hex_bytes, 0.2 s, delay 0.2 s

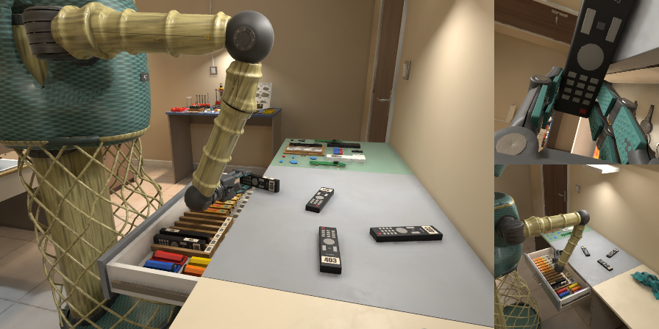R -17 390 1016, 60 5 80, -3 100 -4, 43. Base. Camera 1214, 0 31 95, 100 1 0

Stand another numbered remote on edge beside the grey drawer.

8008008008008008006A1800800800
